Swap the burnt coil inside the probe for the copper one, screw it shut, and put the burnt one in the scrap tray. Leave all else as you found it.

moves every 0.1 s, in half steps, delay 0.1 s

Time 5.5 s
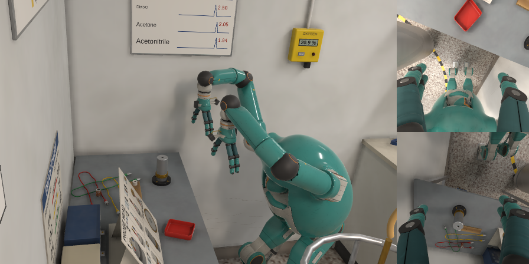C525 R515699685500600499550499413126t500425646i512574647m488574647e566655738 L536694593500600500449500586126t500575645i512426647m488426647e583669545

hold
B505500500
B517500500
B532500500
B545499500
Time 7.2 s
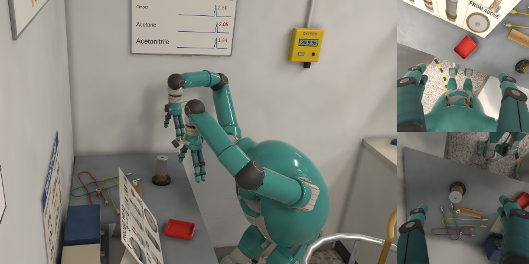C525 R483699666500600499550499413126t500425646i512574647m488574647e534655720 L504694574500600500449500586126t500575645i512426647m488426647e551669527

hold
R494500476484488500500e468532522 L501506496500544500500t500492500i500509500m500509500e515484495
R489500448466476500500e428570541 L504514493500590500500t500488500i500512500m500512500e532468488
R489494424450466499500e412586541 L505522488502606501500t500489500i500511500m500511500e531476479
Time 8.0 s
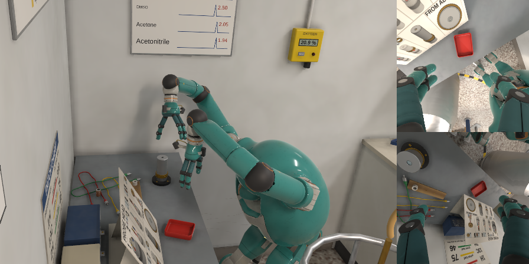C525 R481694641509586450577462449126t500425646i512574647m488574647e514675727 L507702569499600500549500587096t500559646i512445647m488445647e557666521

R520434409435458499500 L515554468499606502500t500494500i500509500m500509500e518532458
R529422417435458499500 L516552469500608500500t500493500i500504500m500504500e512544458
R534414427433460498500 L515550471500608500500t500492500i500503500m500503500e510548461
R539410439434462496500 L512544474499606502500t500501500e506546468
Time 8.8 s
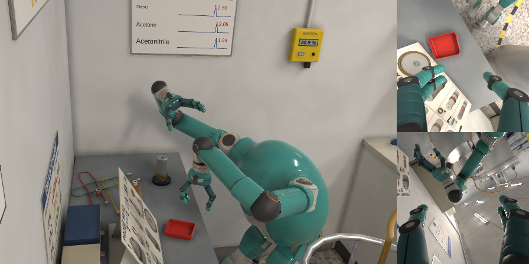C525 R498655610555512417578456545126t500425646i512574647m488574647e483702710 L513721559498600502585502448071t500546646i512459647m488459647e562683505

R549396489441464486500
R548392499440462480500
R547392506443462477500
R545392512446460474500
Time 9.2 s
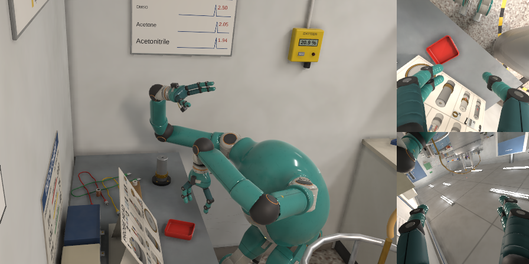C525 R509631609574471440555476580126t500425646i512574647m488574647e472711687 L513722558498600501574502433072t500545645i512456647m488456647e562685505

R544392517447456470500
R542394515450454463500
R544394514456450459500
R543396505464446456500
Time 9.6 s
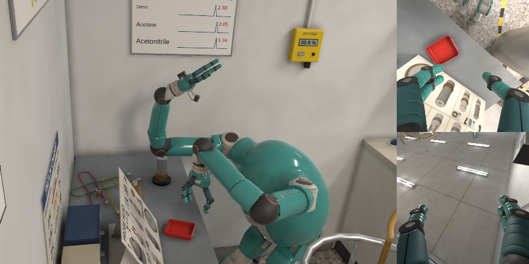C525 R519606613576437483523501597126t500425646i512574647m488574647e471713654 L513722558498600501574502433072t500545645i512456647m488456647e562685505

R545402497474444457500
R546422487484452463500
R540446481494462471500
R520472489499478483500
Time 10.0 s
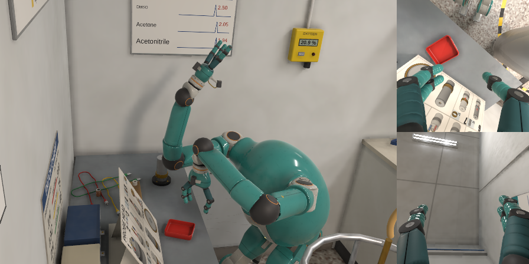C525 R530586612554418520488515598126t500425646i512574647m488574647e487708616 L513722558498600501574502433072t500545645i512456647m488456647e562685505

R505492497
hold
hold
hold
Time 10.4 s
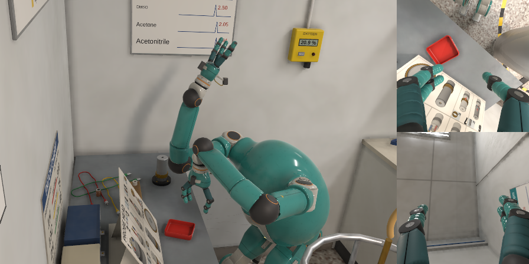C525 R531584611549416523482516597126t500425646i512574647m488574647e494707609 L513722558498600501574502433072t500545645i512456647m488456647e562685505

B500498494
B501493483
B503488470
B504483458
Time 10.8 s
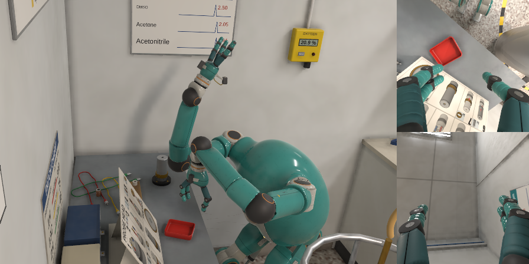C525 R530584614550416521485516598126t500425646i512574647m488574647e493707612 L510722562498600502572503431072t500545645i512456647m488456647e558685506

B505479448
B505475440
B505472433
B506471428
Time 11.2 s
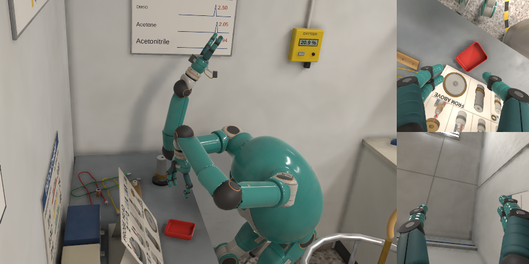C525 R522584634552416513502516599126t500425646i512574647m488574647e485707636 L493722586499600502559502420072t500545645i512456647m488456647e535685521

B506470425
B506469424
B506469425
B505471428
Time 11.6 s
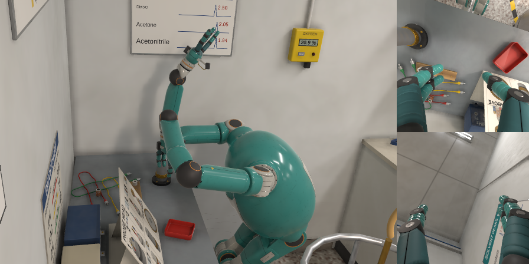C525 R517584663554416500525516596126t500425646i512574647m488574647e482707672 L478722623499600502539502408072t500545645i512456647m488456647e504685550

B505473433
R503498497 B505476441
B504480450
B503484460
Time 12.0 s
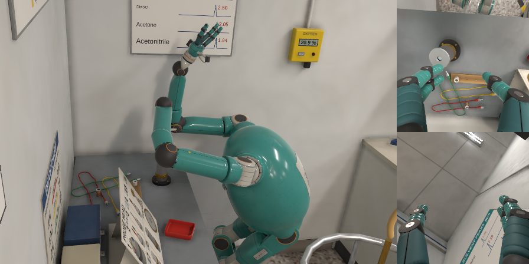C525 R518584688553416490543516589126t500425646i512574647m488574647e486707705 L472722656500600502521502402072t500545645i512456647m488456647e482685581

B503489471
B502494484
hold
hold
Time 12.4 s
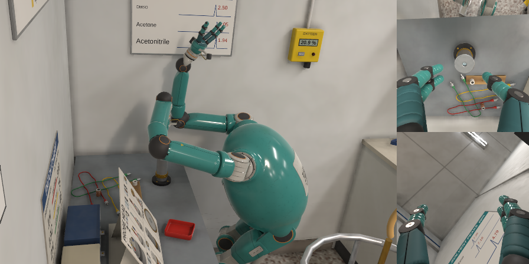C525 R520584697552416486549516586126t500425646i512574647m488574647e490707720 L472722669500600502513502401072t500545645i512456647m488456647e475685596

hold
hold
hold
L503512500t500499501i500501500m500501500
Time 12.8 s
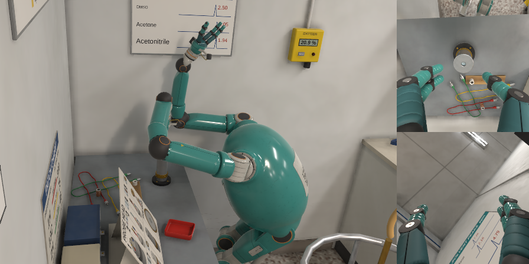C525 R520584696552416486549516586126t500425646i512574647m488574647e490707719 L472722668500600502514502401072t500545645i512456647m488456647e475685596

L506526500t500494500i500504500m500504500
L504548501t500497500i500503500m500503500
L502568501t500495500i500504500m500504500
L500582500t500501500i500501500m500501500
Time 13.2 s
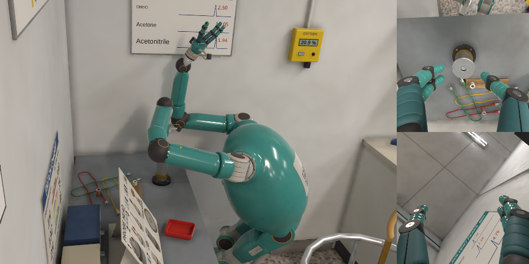C525 R520584696552416486549516586126t500425646i512574647m488574647e490707719 L473729668500600502513502401065t500541645i512459647m488459647e474688595

L500588500e494538489
L500584500i500499500m500499500
L500576500500498500500
L500558500
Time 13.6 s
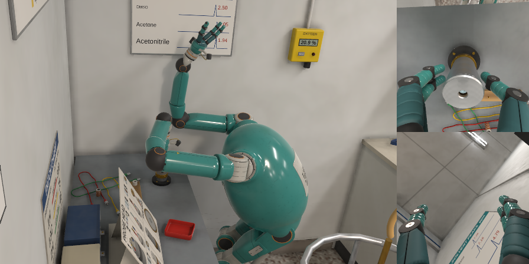C525 R520584696552416486549516586126t500425646i512574647m488574647e490707719 L473748668500600502514502401065t500542645i512460647m488460647e472697593

L500536500
L500516500
hold
L500500500
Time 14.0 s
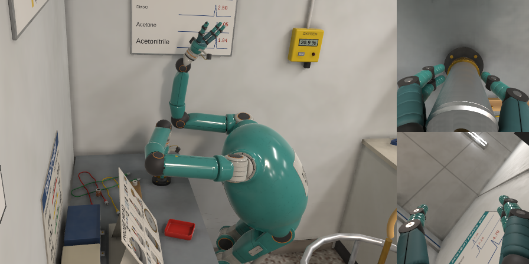C525 R520584696552416486549516586126t500425646i512574647m488574647e490707719 L473755668500600502514502401066t500542645i512459647m488459647e472702593

hold
Lt500496500i500504500m500504500
Lt500495500i500505500m500505500
L501500498502498501500t500495500
L501500498502496501500t500495500i500505500m500505500
L500500500500496500500t500501500i500505500m500505500
L500500500500494500500i500505500m500505500
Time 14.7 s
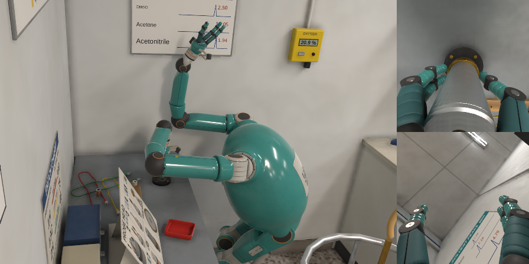C525 R520584696552416486549516586126t500425646i512574647m488574647e490707719 L473755668499600503516503401057t500538646i512464647m488464647e472702592

L500500500500490500500i500500499m500505500
L500500500500478500500t500495499i500502499m500502499
L500500500500460500500t500488499i500506499m500506499
L500500500501430498500t500483497i500511498m500511497
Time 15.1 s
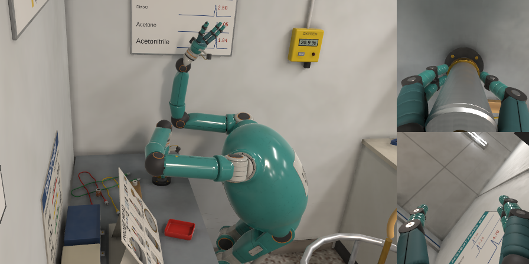C525 R520584697552416486549516586126t500425646i512574647m488574647e490707719 L473755668499600503525503403056t500539645i512466646m488467647e472702592

L500498500501402498500t500484497i500512498m500512497e502486501
L500498500500388500500t500483497i500513498m500513498
L500498500500384500500m500513498
L500498500500384500500
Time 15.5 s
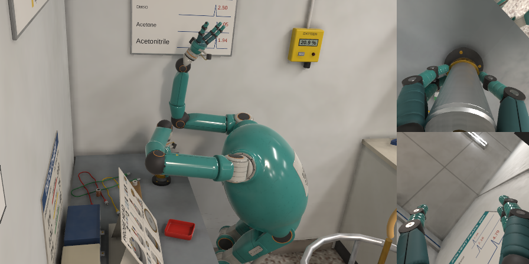C525 R520584696552416486549516586126t500425646i512574647m488574647e490707719 L473755668498600502579503439052t500536645i512467646m488467646e472700593

L500500500501384498500e502484504
L500500500501384498500
L500498500500384500500
L500500500500386500500
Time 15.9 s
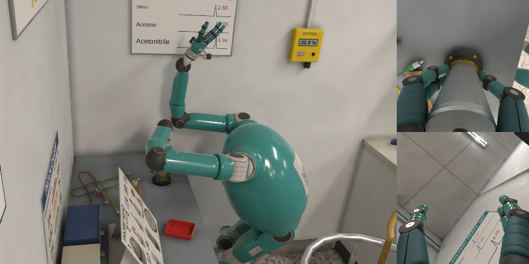C525 R520584696552416486549516586126t500425646i512574647m488574647e490707719 L473755668498600500598502522051t500536646i512467647m488468647e472697594

L500500500500386500500
L500498500500384500500e503484505
L500498500500384500500
L500500500501386498500
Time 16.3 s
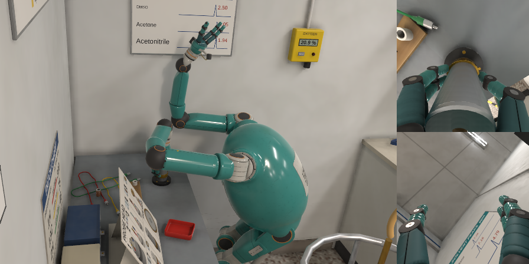C525 R520584696552416486549516586126t500425646i512574647m488574647e490707719 L473755668499600498547503588051t500536646i512467647m488468647e472695595

L499500502501386498500
L499498502500384500500e503486500
L500498500500384500500
L500500500500386500500
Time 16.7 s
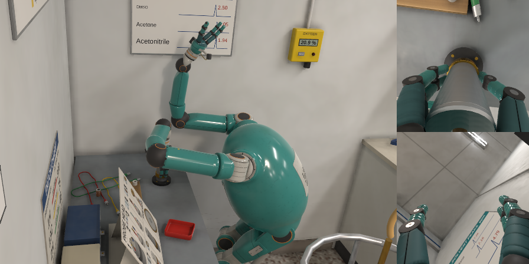C525 R520584696552416486549516586126t500425646i512574647m488574647e490707719 L473754668501600498463503593051t500536646i512467647m488467647e473693595

L500500500500386500500e504486498
L500498500500384500500
L500498500500384500500
L500500500500386500500e505484494
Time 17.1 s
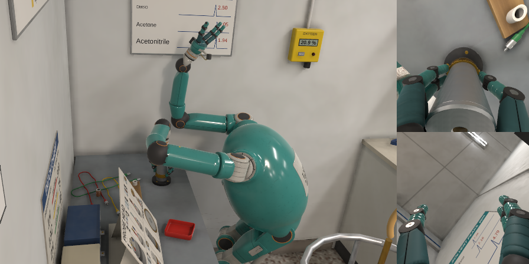C525 R520584696552416486549516586126t500425646i512574647m488574647e490707719 L473754668503600499405503531051t500536646i512467647m488467647e474690594

L500500500500386500500
L500498500500384500500
L500500500500384500500e507480498
L500500500500386500500
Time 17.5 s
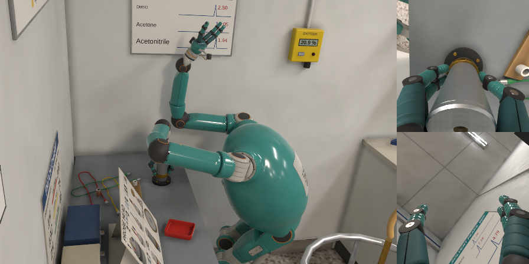C525 R520584696552416486549516586126t500425646i512574647m488574647e490707719 L473754668502600501415503448051t500536646i512467647m488467647e475687593

L500498500500394500500
L500500500500434500500
L500500500500476500500
hold
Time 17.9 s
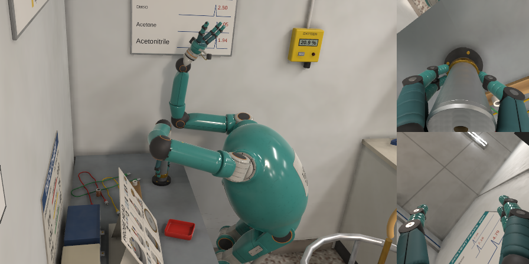C525 R520584696552416486549516586126t500425646i512574647m488574647e490707719 L473754668501600502469502405051t500536646i512467647m488467647e476684593

hold
Lt500488497i500510498m500510498
L500500500500502500500t500496499i500503499m500503499
L500500500500506500500t500501500i500499500m500499500
L500500500500514500500t500502500i500498500m500498500
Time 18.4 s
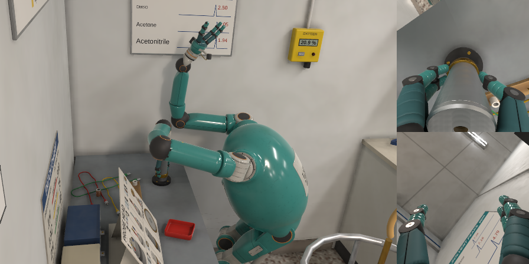C525 R520584696552416486549516586126t500425646i512574647m488574647e490707719 L473754668501600502471503404052t500536645i512467647m488467647e476684593

L500500500500552500500t500503500i500497500m500497500
L499500502500594500500t500504500i500496500m500496500
L500500500500614500500t500505500i500495500m500494500e496512499
L500500500500618500500t500502500
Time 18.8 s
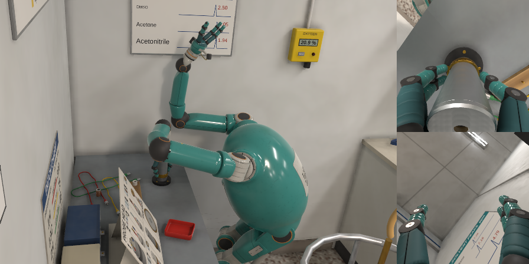C525 R520584696552416486549516586126t500425646i512574647m488574647e490707719 L473754668502600502436503423059t500540646i512464647m488464647e475686593

L500500500499618502500m500497500
L500502500499618502500t500499500
L499500502500618500500e496510505
L499500502500616500500
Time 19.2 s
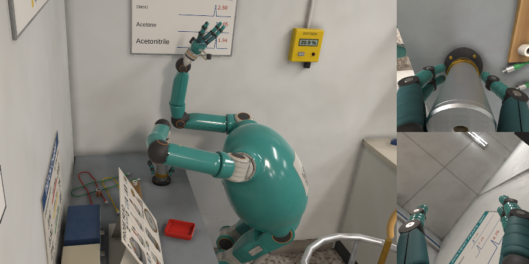C525 R520584696552416486549516586126t500425646i512574647m488574647e490707719 L473754668503600499401503512065t500542646i512460647m488460647e474690594

L500500500500616500500
L503502500500616500500
L500502500500618500500e497508503
L500500500502618501500
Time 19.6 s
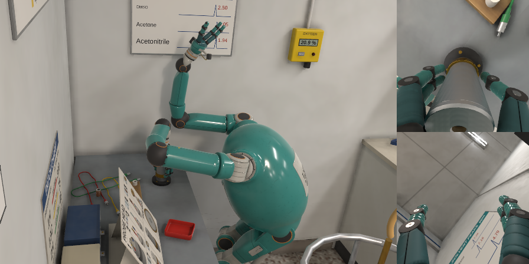C525 R520584696552416486549516586126t500425646i512574647m488574647e490707719 L473754668502600498437503578064t500541646i512460647m488460647e473692595

L500500500502616501500
L501500498500618500500
L500500500499618502500
L500500500499616502500e498508499
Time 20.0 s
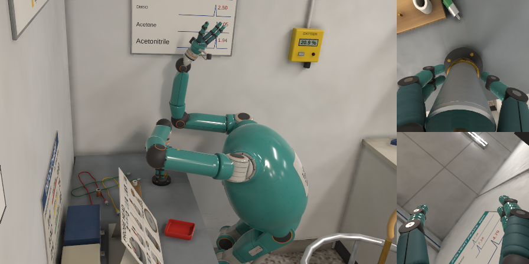C525 R520584696552416486549516586126t500425646i512574647m488574647e490707719 L473754668500600498521502598064t500541646i512460647m488460647e472695595

L500502500500616500500
L500500500500618500500
L500500500500618500500e500506497
L500500500500618500500
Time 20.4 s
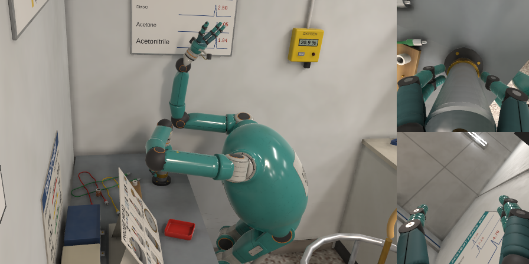C525 R520584696552416486549516586126t500425646i512574647m488574647e490707719 L473755668498600499589503546064t500541646i512460647m488460647e472697594

L500500500500618500500
L500502500500608500500
L500502500500568500500
hold
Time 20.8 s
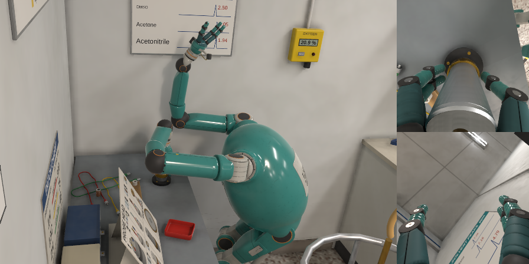C525 R520584696552416486549516586126t500425646i512574647m488574647e490707719 L473755668498600501592502462064t500541646i512460647m488460647e472700593

hold
hold
Lt500495500i500505500m500505500
L500500500500498500500
L500500500500494500500t500495500i500505500m500505500
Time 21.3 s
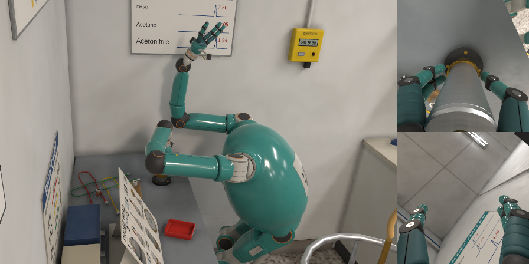C525 R520584696552416486549516586126t500425646i512574647m488574647e490707719 L473755668498600501588502453063t500541646i512461647m488460647e472700593

L500498500500486500500t500499500i500505500m500505500e502488501
L500498500500448500500i500505500m500505500
L500500500500406500500t500501500i500501500m500505500
L500500500500386500500t500494499i500503499m500503499
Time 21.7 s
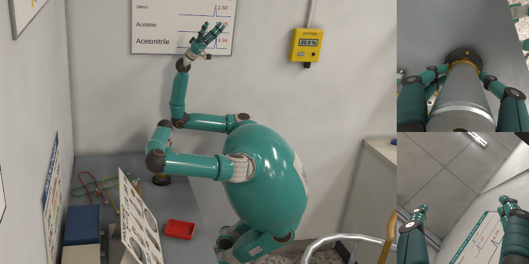C525 R520584696552416486549516586126t500425646i512574647m488574647e490707719 L473755668498600501598502479055t500538646i512466647m488466647e472698593

L500500500500382500500t500487498i500507499m500507499
L500500500500382500500t500482497i500512498m500511498e500486506
L500500500500382500500m500511498
L500500500500382500500t500483496i500513497m500512497
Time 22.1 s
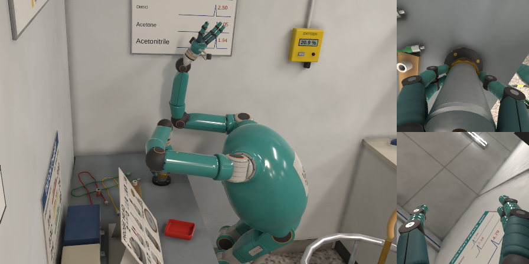C525 R520584696552416486549516586126t500425646i512574647m488574647e490707719 L473755668498600499584503554052t500536645i512467646m488467647e472697594

L500500500500384500500e502490501
L500500500500382500500
L500500500500382500500e503486500
L500500500501382498500
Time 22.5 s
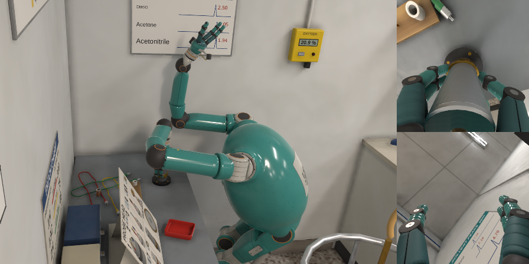C525 R520584696552416486549516586126t500425646i512574647m488574647e490707719 L473755668500600497501503600051t500535645i512467646m488467646e473694595

L500500500500382500500
L500500500500382500500e504484498
L500500500500384500500
L500498500500384500500
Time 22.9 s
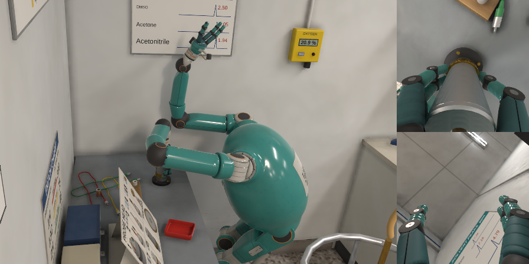C525 R520584696552416486549516586126t500425646i512574647m488574647e490707719 L473755668502600498430503571051t500535645i512467646m488467646e473692595

L500500500500382500500
L502500501500382500500e505484494
L500498500500382500500
L500500500501382498500
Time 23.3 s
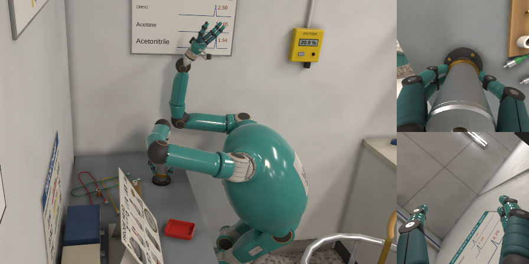C525 R520584696552416486549516586126t500425646i512574647m488574647e490707719 L473754668502600500402502480051t500535645i512467646m488467646e474688594

L500500500501382498500e507482495
L499498502500382500500
L499498502500390500500
L499500502500432500500
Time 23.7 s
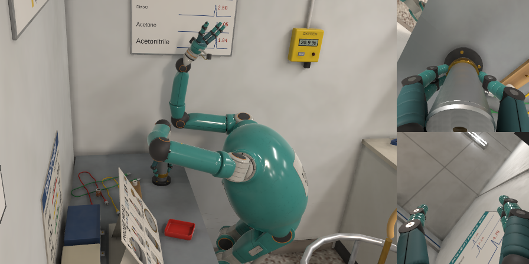C525 R520584696552416486549516586126t500425646i512574647m488574647e490707719 L473754668502600502444503417051t500535645i512467646m488467646e475685593

L499500502500476500500
hold
hold
Lt500488498i500510499m500509499
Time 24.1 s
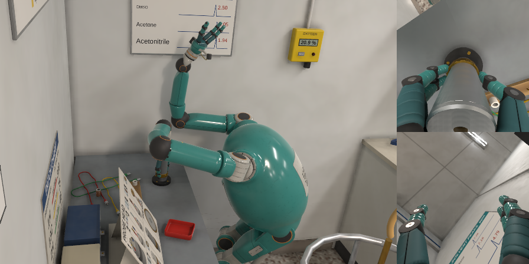C525 R520584696552416486549516586126t500425646i512574647m488574647e490707719 L473754668501600502472502404051t500535645i512467646m488467646e476684593

L499500502502504501500t500496500i500503500m500503500
L499500502502506501500t500501500i500499500m500499500
L499500502500516500500t500502500i500498500m500498500
L499500502500554500500t500503500i500497500m500497500
L500500500500596500500t500504500i500496500m500496500
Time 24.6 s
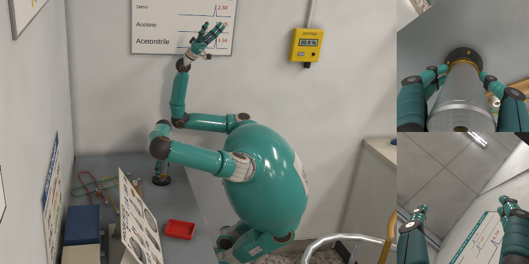C525 R520584696552416486549516586126t500425646i512574647m488574647e490707719 L473754668501600503466503406055t500538646i512466647m488466647e476684593

L500500500500614500500i500495500m500495500e496512502
L500502500500618500500
L500500500499618502500
L500500500499618502500
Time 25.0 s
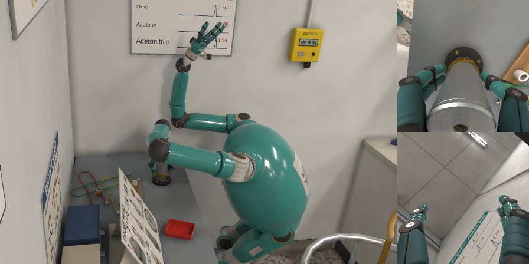C525 R520584696552416486549516586126t500425646i512574647m488574647e490707719 L473754668503600502409503458063t500541646i512461647m488461647e475687593

L500500500500618500500e496512502
L500502500500616500500
L500500500499616502500
L500500500500618500500
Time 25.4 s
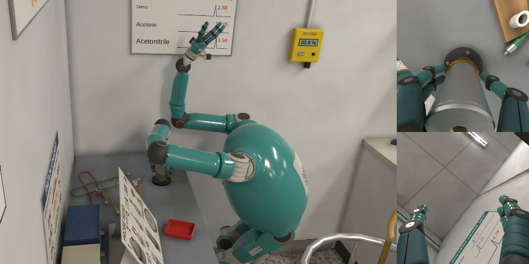C525 R520584696552416486549516586126t500425646i512574647m488574647e490707719 L473754668502600499410503543064t500541646i512460647m488460646e473691594

L500502500500618500500e497508503
L500502500500618500500
L503500500499618502500
L503500500500618500500
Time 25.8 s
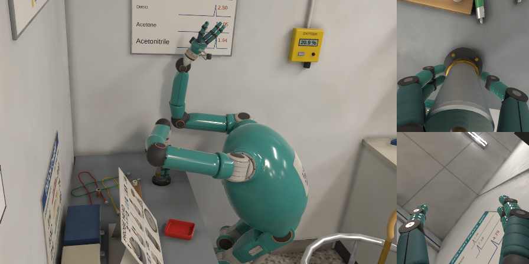C525 R520584696552416486549516586126t500425646i512574647m488574647e490707719 L473754668501600498477503597064t500541646i512460647m488460646e473693595

L500500500500616500500e498510499
L498502499500616500500
L500500500502618501500
L500500500502618501500e500504494
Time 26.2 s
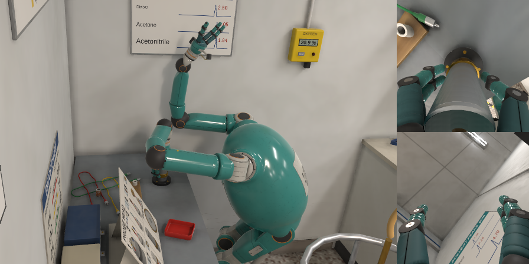C525 R520584696552416486549516586126t500425646i512574647m488574647e490707719 L473755668499600498561503579064t500541646i512460647m488460646e472696595

L500500500500616500500
L500500500500616500500
L500500500500618500500
L500500500499610502500
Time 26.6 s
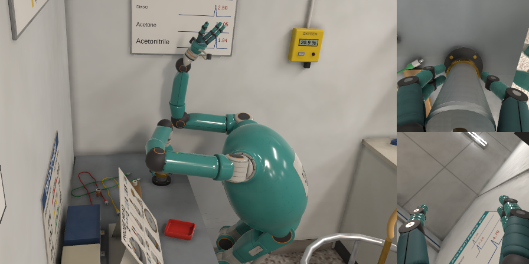C525 R520584696552416486549516586126t500425646i512574647m488574647e490707719 L473755668498600500600502503064t500541646i512460647m488460646e472698593

L500500500499568502500
L500500500500524500500
hold
hold
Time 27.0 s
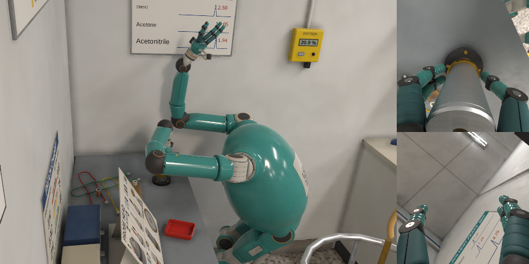C525 R520584696552416486549516586126t500425646i512574647m488574647e490707719 L473755668498600501588503452064t500541646i512460647m488460646e472700593

L500500500500498500500t500496500i500504500m500504500e501492498
L500500500500496500500t500495500i500505500m500505500
L500500500500494500500t500495500i500505500m500505500
L500502500500486500500t500495500i500505500m500505500
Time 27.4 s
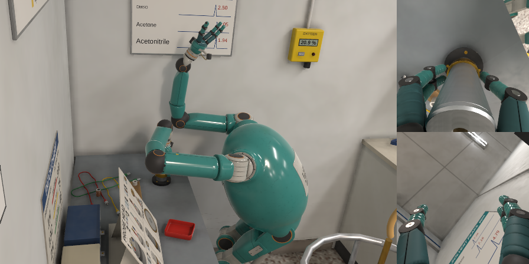C525 R520584696552416486549516586126t500425646i512574647m488574647e490707719 L473754668498600501588503453059t500539646i512463647m488463647e472699593

L500500500500448500500t500500499i500505500m500505500
L500500500500406500500t500501500i500505500m500501500
L500500500500386500500t500496500i500502500m500502500e500486506
L500500500500382500500t500488498i500505499m500506499
